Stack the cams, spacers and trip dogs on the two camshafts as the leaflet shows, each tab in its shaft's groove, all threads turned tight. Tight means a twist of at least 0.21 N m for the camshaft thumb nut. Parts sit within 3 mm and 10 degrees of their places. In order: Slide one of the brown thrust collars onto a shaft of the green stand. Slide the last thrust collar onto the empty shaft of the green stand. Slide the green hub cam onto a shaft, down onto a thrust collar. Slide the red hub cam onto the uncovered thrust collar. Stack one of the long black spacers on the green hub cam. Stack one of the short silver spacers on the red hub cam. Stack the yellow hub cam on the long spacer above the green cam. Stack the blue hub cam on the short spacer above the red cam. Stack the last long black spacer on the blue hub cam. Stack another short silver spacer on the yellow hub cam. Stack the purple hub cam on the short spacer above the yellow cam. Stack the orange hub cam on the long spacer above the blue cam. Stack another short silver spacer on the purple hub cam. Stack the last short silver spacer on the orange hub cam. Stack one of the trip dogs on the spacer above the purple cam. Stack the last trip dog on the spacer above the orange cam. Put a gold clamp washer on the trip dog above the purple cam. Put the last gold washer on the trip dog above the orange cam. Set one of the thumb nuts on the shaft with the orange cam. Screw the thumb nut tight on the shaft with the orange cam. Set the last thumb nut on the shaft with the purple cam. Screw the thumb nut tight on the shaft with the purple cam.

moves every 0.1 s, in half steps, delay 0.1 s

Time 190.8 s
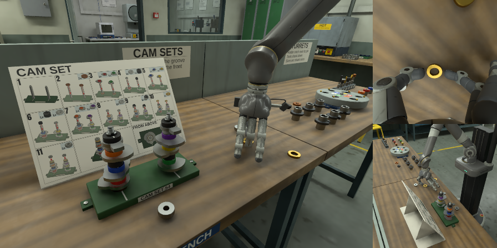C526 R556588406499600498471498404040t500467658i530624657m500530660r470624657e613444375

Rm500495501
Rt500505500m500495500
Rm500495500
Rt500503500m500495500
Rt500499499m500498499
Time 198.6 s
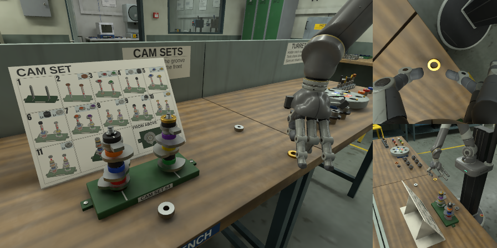C526 R587580386500600499487499401048t500463658i530625657m500534660r470620661e628428350

R500516500
R500528500r500503497
R498534501
R500532500r500503497
R500522500r500507494
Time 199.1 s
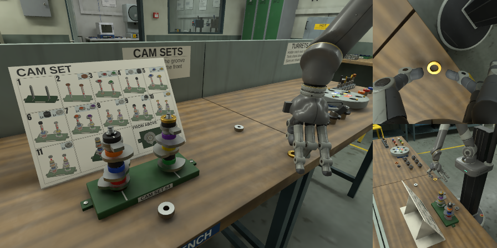C526 R587586386500600498487498401048t500463658i530625657m500534660r470618663e626432357

R500512500
Rr500508493
Rr500503497
R500500500
hold
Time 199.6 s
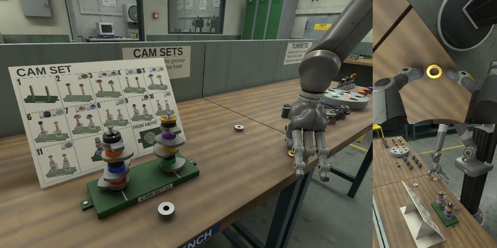C526 R587588386500600499487499401048t500463658i530625657m500534660r470625657e626433359

Rt500504500m500496500
Rt500505500m500495500
Rm500495500
Rt500502499m500495500
Rt500506499m500495500
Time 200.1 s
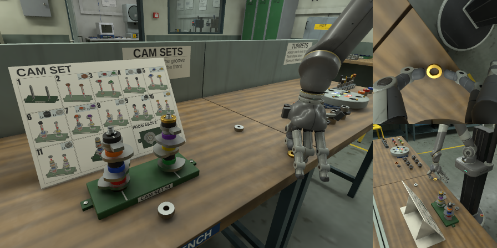C526 R587588386500600499487499401039t500467658i530625657m500529660r470625657e626433359

Rm500495500
Rm500495500
Rt500503500m500495500
Rt500500499i500499501m500497498r500499501
Rt500503498i500495504m500493496r500494505
Ri500493506m500492496r500493506
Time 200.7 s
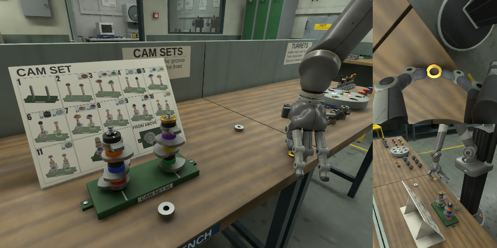C526 R587588386500600499487499401030t500470658i530623658m500524660r470623658e626433359

Rt500505498i500493506r500492506
Rt500507497i500492506m500490496r500492506
Ri500492506m500489496r500492506
Rt500508497i500492506m500488495r500492505
Ri500492505r500492505
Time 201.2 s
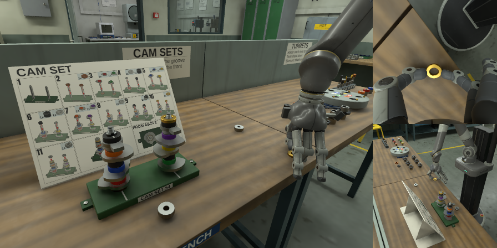C526 R587588386500600499487499401030t500471658i530612667m500524660r470611668e626432359

Ri500492505r500492505
R500498500r500492505
R496488499i500494503r500492505
R489474497
R470458490i500495502r500495502
